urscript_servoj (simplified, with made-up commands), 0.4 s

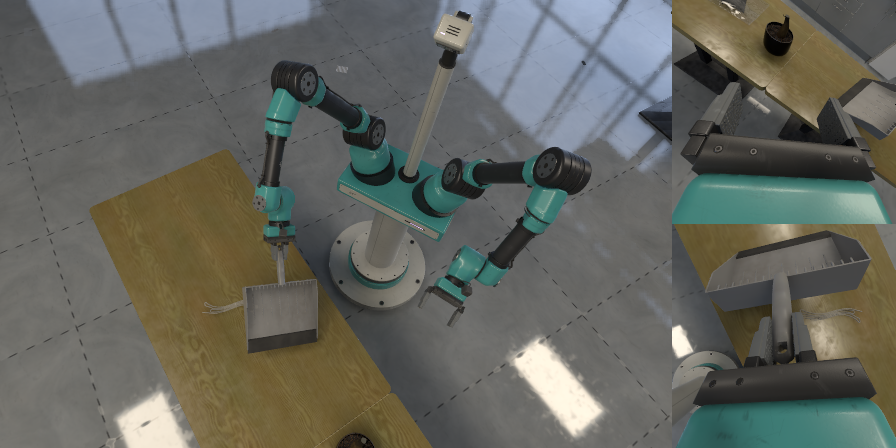R joints 4 28 110 82 11 39, 620 -206 214, 64 40 -65, 68 -69 26, 22. L joints 24 17 133 153 43 3, 557 324 271, 94 -5 -35, 0 -99 16, 94. Camera 1162 210 1583, -47 -20 -86, -49 87 7
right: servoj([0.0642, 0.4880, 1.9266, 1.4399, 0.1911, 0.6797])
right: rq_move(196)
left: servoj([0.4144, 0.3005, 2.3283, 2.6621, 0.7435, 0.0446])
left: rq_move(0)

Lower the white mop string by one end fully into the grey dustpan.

right: servoj([0.1480, 0.5740, 1.9600, 1.8867, 0.3877, 0.1905])
right: rq_move(254)
